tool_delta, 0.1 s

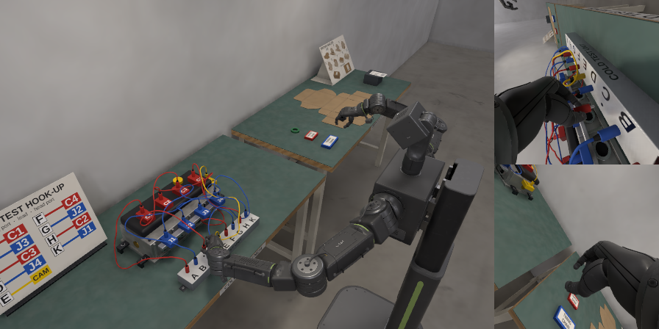R 454 862 1549, -17 94 28, -92 -26 30, 15, tips 12 20 104, 13 59 105, 5 37 62, -8 34 55, -18 32 50. L -150 1049 942, -71 57 43, -50 3 -87, 3, tips 12 -29 105, 13 -51 105, 5 -38 53, -8 -36 47, -18 -35 43. Base. Camera 1137, 0 58 82, 100 -1 0

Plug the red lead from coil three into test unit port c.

R500500500500500500501t500500500i500500500m500500500l500500500 L502500501500500500497t501489497i502511496m500500500r500501500l500500500 B500500500
